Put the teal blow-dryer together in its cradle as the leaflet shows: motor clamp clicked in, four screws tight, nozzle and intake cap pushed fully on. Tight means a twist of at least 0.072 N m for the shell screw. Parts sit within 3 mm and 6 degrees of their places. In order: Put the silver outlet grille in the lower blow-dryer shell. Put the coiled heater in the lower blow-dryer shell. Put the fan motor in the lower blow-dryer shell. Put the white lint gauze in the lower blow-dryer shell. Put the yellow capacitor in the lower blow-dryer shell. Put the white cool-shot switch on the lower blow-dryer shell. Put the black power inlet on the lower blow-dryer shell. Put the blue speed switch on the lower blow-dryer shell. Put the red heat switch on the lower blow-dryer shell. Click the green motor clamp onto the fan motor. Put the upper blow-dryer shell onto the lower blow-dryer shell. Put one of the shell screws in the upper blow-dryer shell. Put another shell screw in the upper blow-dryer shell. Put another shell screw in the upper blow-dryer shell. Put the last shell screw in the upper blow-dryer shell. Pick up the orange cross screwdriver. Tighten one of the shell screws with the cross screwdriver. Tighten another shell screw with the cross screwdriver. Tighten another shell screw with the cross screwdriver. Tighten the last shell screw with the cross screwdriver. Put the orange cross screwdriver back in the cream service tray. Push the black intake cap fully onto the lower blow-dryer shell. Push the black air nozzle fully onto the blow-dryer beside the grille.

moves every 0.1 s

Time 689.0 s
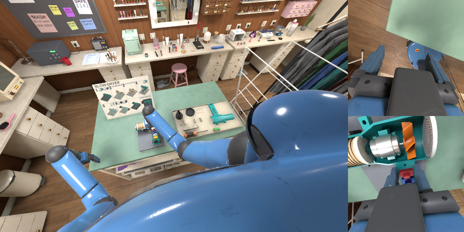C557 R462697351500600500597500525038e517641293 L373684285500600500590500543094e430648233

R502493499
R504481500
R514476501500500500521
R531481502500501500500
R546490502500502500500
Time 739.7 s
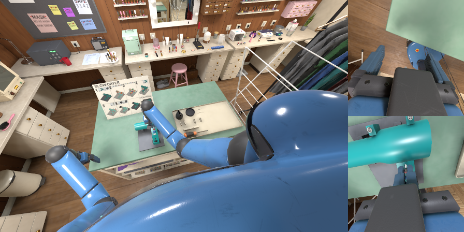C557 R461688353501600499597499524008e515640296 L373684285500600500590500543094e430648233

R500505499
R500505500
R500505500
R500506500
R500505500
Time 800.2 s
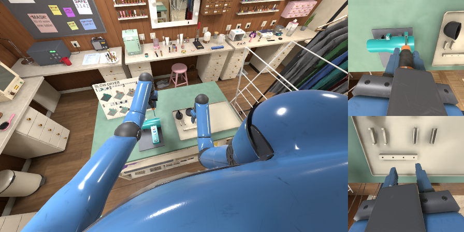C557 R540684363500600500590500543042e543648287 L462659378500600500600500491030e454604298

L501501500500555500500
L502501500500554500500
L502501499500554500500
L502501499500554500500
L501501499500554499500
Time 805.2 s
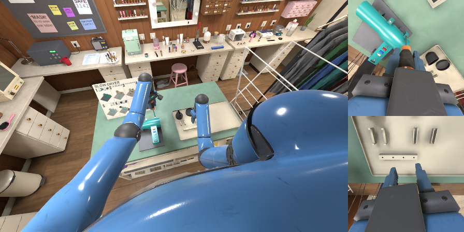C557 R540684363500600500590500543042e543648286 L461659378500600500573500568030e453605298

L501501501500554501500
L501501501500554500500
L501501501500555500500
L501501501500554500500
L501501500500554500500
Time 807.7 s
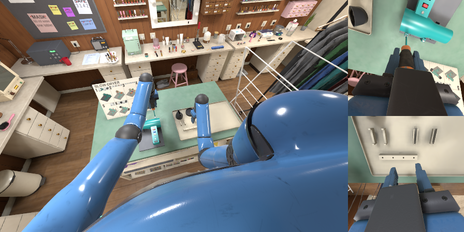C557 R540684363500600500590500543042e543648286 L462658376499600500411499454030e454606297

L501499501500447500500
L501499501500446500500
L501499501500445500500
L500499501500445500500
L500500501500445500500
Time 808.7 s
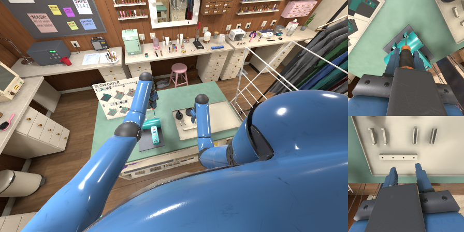C557 R540684363500600500590500543042e543648286 L462658378500600500585500447030e454604298

L498499500500445500500
L499499500500445500500
L499500499500445500500
L499500499500445500500
L499499499500445500500
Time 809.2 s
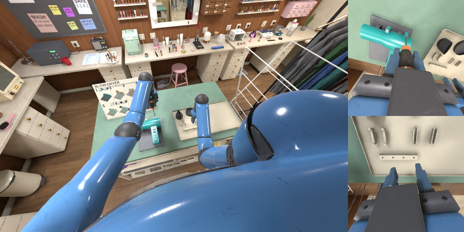C557 R540684363500600500590500543042e543648286 L461658378500600500587500548030e454604298

L499499498500445500500
L499500498500446500500
L500500498500446500500
L500499498500445500500
L500500498500446500500
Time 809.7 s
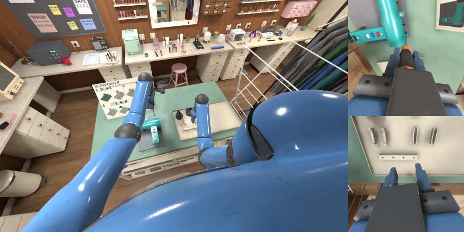C557 R540684363500600500590500543042e543648286 L461658377500600500501500600030e453605297

L501502499500452500500
L501503499500465500500
L500502500500501501500
L499502501500536501500
L499501501500551500500
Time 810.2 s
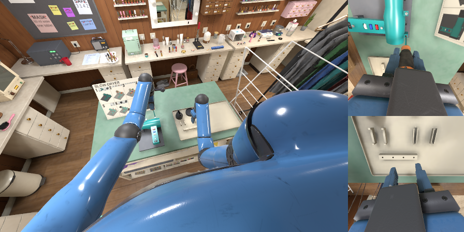C557 R540684363500600500590500543042e543648287 L461659377500600500499500600030e453605298

L499501501500554500500
L499501501500554500500
L500501501500554500500
L500501501501554501500
L501501501501554501500
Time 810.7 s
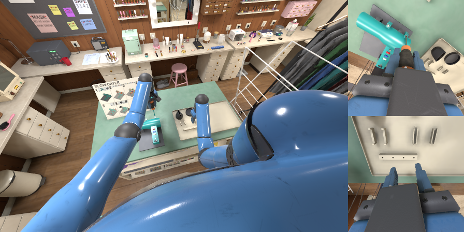C557 R540684363500600500590500543042e543648286 L461659378500600501591500542030e454605298

L501501501500554500500
L501500501500554500500
L501500501500554500500
L502501500500554500500
L502501500500554500500
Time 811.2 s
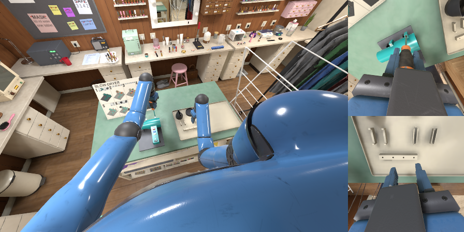C557 R540684363500600500590500543042e543648286 L462659378500600500588500452030e454603299

L502501500500555500500
L501500499500554500500
L501500499500554500500
L501501499500554499500
L500501499500554499500
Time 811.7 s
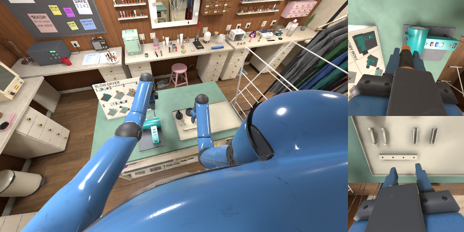C557 R540684363500600500590500543042e543648287 L463659377499600500502500400030e454604298

L500501498501554499500
L500501498501554500500
L500501499500554500500
L500501499500554500500
L499501499500554500500
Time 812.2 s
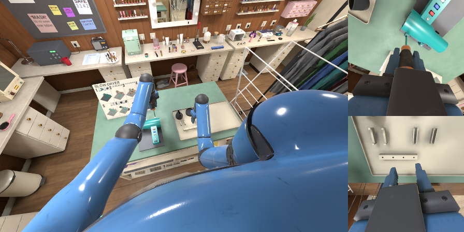C557 R540684363500600500590500543042e543648287 L462659377499600500410499457030e454606297

L499501499500551500500
L499501499500531499500
L499501499500510499500
L500501500
hold
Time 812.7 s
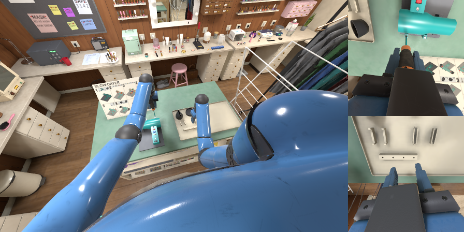C557 R540684363500600500590500543042e543648287 L462659377500600501401500484030e454606297

hold
L500498500500496500500
L500496500500490500500
L501496500500472500500
L501498501500454500500
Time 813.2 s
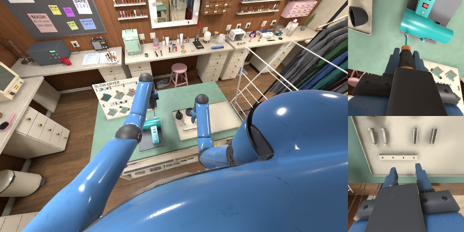C557 R540684363500600500590500543042e543648286 L463659376500600500411500454030e454606297

L501499501500446500500
L501499501500445500500
L501499501500446500500
L500499501500446500500
L499499501500445500500
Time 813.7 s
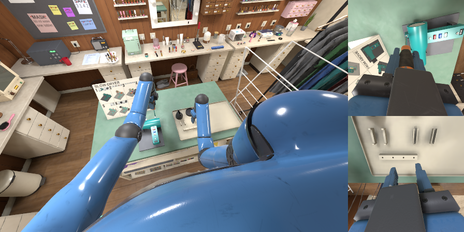C557 R540684363500600500590500543042e543648286 L463658377500600500496500400030e454605298

L499499501500445500500
L499500501500445500500
L499500501500445500500
L499499500500445500500
L499499500500445500500
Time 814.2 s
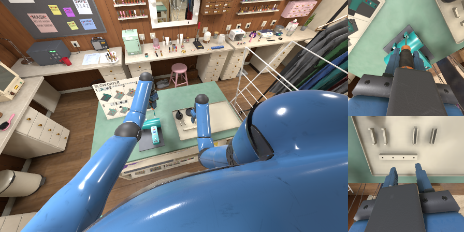C557 R540684363500600500590500543042e543648286 L462658378500600500585500448030e454604298

L499499500500445500500
L498499500500445500500
L498499499500446500500
L499499499500446500500
L499500499500445500500
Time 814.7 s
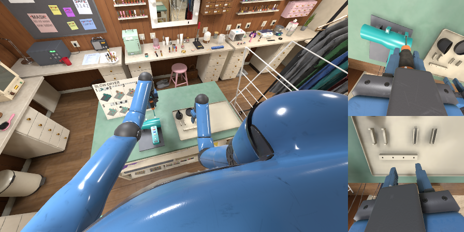C557 R540684363500600500590500543042e543648286 L461658378500600500588500548030e454604298

L499500498500445500500
L500499498500445500500
L500499498500445500500
L500500498500445500500
L500500498500446500500
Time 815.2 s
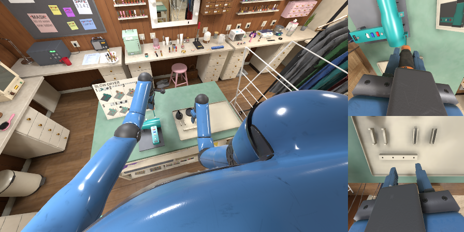C557 R540684363500600500590500543042e543648286 L461658377500600500501500600030e453605298

L500502498501452500500
L501504499501465500500
L500503500500501500500
L499501501500536501500
L499501501500551501500
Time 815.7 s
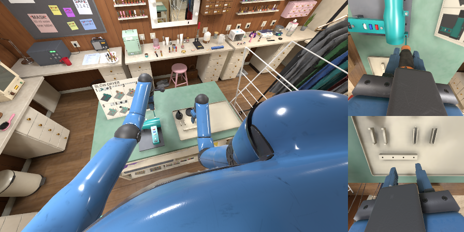C557 R540684363500600500590500543042e543648287 L461659377500600501499499600030e453606297

L499501501500554501500
L500501502500554500500
L500501502500554500500
L500501501500554500500
L501501501500554500500
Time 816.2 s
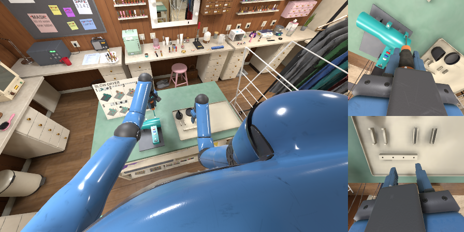C557 R540684363500600500590500543042e543648287 L461660378500600500586500551030e453604298

L501500501500555501500
L502500500500554501500
L501501500500554500500
L501501500500554500500
L501501500500554500500
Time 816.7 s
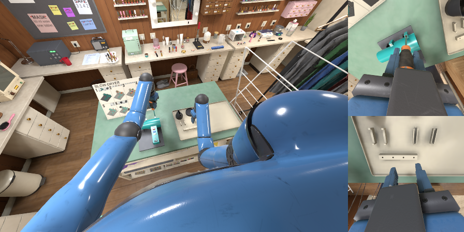C557 R540684363500600500590500543042e543648287 L462660378499600500588501452030e454603299

L501501500500554500500
L501501499500554499500
L501500499500554499500
L501501499500554500500
L501501499501554500500
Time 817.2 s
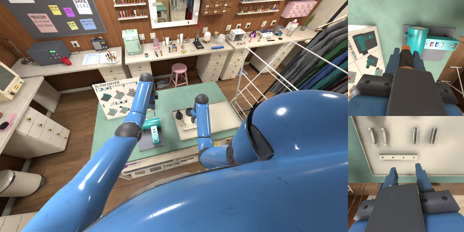C557 R540684363500600500590500543042e543648287 L463660378499600500502500400030e454604298

L501501498500555500500
L500501498500555499500
L500501499500554499500
L499501499500554499500
L499501498500554500500
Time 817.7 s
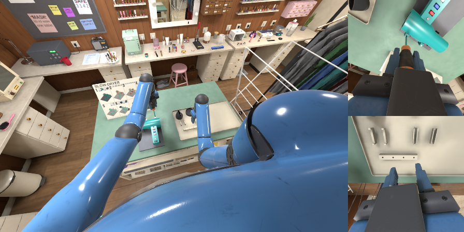C557 R540684363500600500590500543042e543648287 L462660377500600500414500448030e454605297

L499501498500550500500
L500501499500531500500
hold
hold
hold
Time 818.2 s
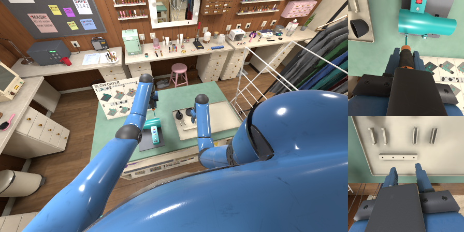C557 R540684363500600500590500543042e543648287 L462660377499600501401499484030e454606297

L500498500500497500500
L500496500500490500500
L500496500500474499500
L501498501500458499500
L501499501500451500500
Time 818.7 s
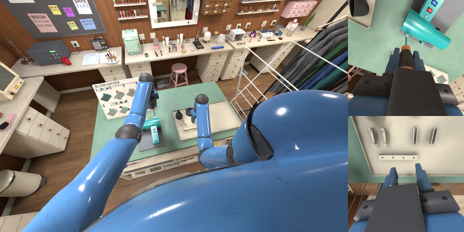C557 R540684363500600500590500543042e543648286 L463659377500600500420500440030e454606297

L501499501500450500500
L501499501500450500500
L500499501500451500500
L500499501500451500500
L500499501499450500500
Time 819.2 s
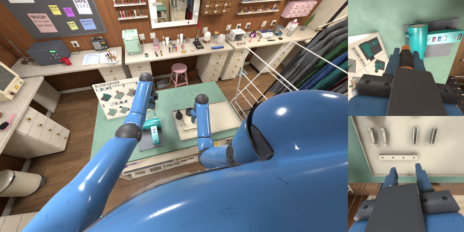C557 R540684363500600500590500543042e543648286 L463659377500600500503500400030e454605298

L499499500499450500500
L499500500500450500500
L499500501500450500500
L499499501500450500500
L499499500500450500500
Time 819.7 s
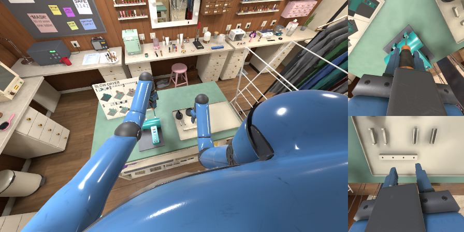C557 R540684363500600500590500543042e543648286 L462659378500600500584500446030e454603298

L499499500500450500500
L498499500500450500500
L498500499500451500500
L499502499500455500500
L500504499500466500500
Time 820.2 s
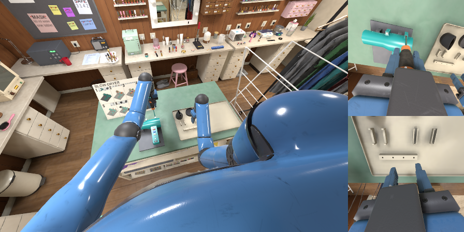C557 R540684363500600500590500543042e543648286 L462659378500600500595500532030e454604298

L500503500500502500500
L501501501501538500500
L501501501501553500500
L502501500501556500500
L502501500500556500500
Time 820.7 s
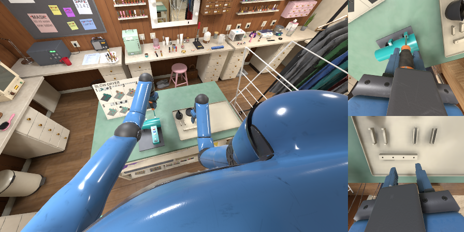C557 R540684363500600500590500543042e543648286 L462660378500600500591500457030e454604298

L502501500500557500500
L502501499500557500500
L501500499500552500500
L501501499500532499500
L500501500501511499500
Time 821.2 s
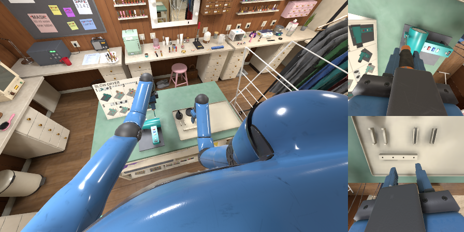C557 R540684363500600500590500543042e543648286 L463660378499600500529500404030e454604298

hold
hold
hold
L501501500500522500500
L501501499500544500500
L501501499500551500500
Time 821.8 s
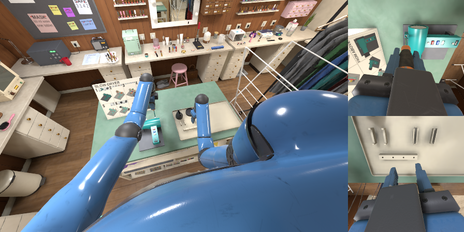C557 R540684363500600500590500543042e543648287 L463660377499600500497500400030e454604298

L500501499500552499500
L500501498500552499500
L500501498500549499500
L500501499500530500500
L500501499500511500500
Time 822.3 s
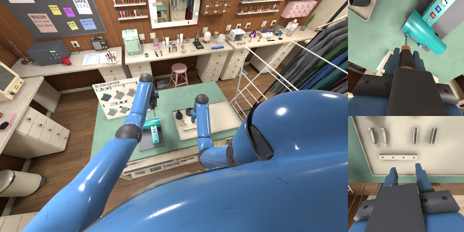C557 R540684363500600500590500543042e543648287 L463660377499600500424500436030e454606297

hold
hold
L500501500500516500500
L500501499500529500500
L500501499500522500500
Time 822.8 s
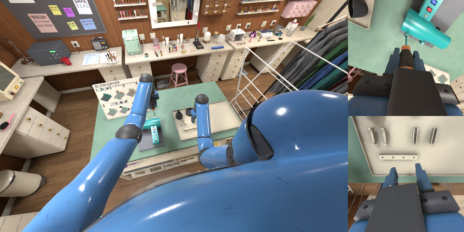C557 R540684363500600500590500543042e543648287 L462660377499600501411500454030e454606297

L500501500
hold
hold
L500500500500499499500
L500499500500497499500
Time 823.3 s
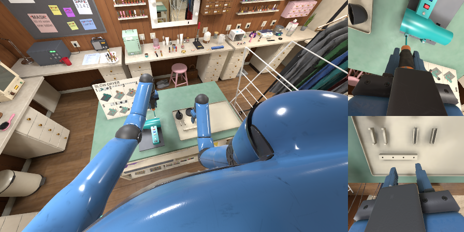C557 R540684363500600500590500543042e543648287 L462660377500600501409500459030e454606297

L500496500500497500500
L500492500500497500500
L501487500500491500500
L501485500500485500500
L500490500500490500500
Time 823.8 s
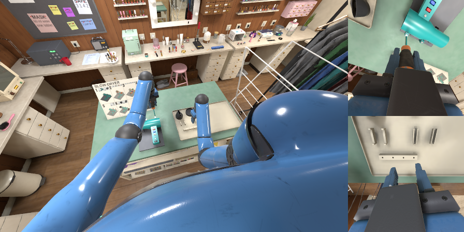C557 R540684363500600500590500543042e543648286 L463655377500600501416500446030e454606297

hold
L500500499499499500500
hold
L500499500
hold
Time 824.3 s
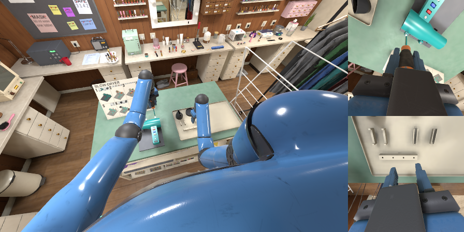C557 R540684363500600500590500543042e543648286 L463654377500600500417500444030e454605298

hold
B500506497
B501518492
B502530487
B502540482
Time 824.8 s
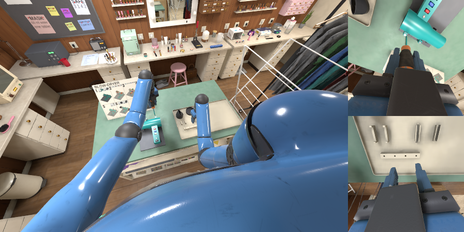C557 R539685363499600500590501543042e541648285 L462654376499600499417499444030e452605297

L494499497501500499500 B502549478
B503556476
L498499498 B504560474
B504560473
B503558473
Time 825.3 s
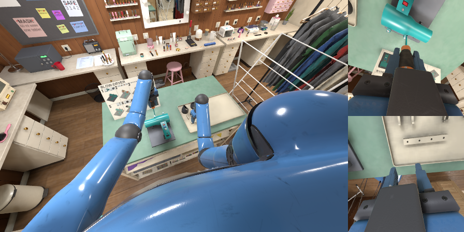C556 R541684364500600500590500543042e543648287 L463654377500600501417500444030e455605298

B503554475
B503548478
B502538483
B501528488
B501516493
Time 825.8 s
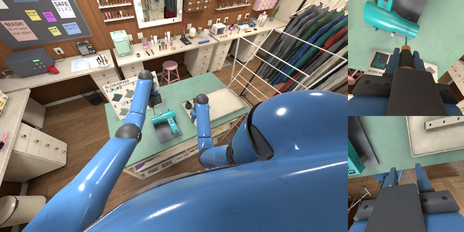C556 R541684364501600500590499543042e544648287 L463654377500600501417501444030e456605298

hold
hold
hold
hold
hold
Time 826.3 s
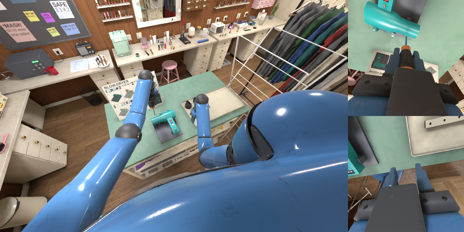C557 R540684363500600500590500543042e542648286 L462654376499600500417500444030e453605297

hold
hold
hold
hold
L503499501500476500500
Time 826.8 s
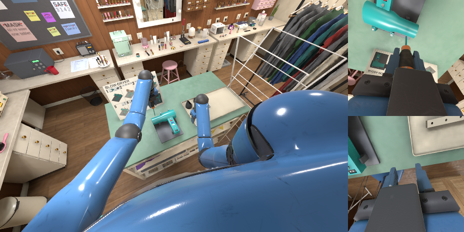C557 R540684363500600500590500543042e543648286 L463654377500600500417500444030e454605297

L504499501499453500500
L505499501499446500500
L507499500500445500500
L510499500500445501500
L512499500500445501500
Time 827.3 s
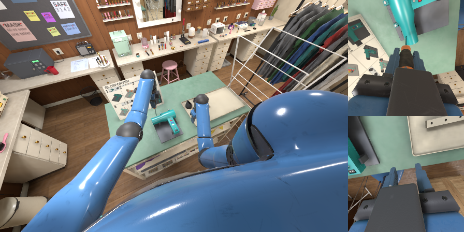C557 R541684363500600500590500543042e543648286 L467654377500600499513500401030e457603299

L514499500500444500500
L515499499500444500500
L516499498500445500500
L517499498500445500500
L517500497500445500500
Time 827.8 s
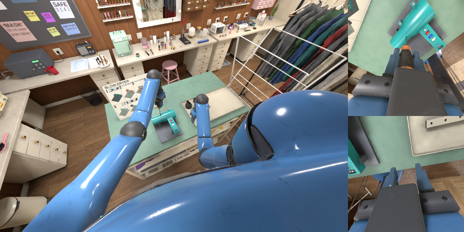C557 R540684363500600500590500543042e543648286 L475654377500600500589500454030e460602298

L518499497500445500500
L518500497500444500500
L517499497500444500500
L517499497500445500500
L516499497500445500500
